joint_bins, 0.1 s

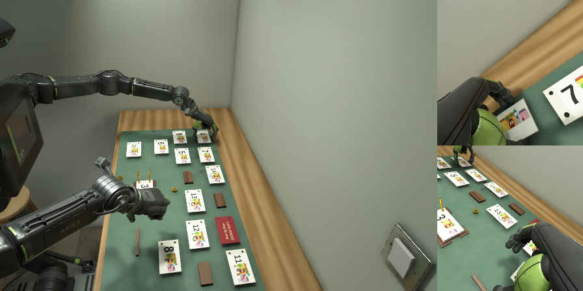R joints 101 74 -104 116 98 -45 21, 440 -221 949, -14 31 -94, 91 43 0, 60, tips 15 9 124, 23 84 126, 6 84 125, -10 40 66, -21 39 60. L joints 81 38 -88 54 73 -48 22, 690 320 856, 0 0 -100, -100 -1 0, 60, tips 15 -9 124, 24 -84 125, 6 -85 125, -10 -40 66, -21 -39 59. Torso joints 374. Base. Camera 482 -882 1587, 19 82 -53, 98 -19 6

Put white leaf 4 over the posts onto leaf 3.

128 128 128 128 128 128 128 161 128 128 128 128 128 128 128 128 128 128 128 128 128 128 128 128 128 128 128 128 128 128 102 128 123 128 128 133 128 128 133 128 128 128 128 128 128 128 128 128 128 128
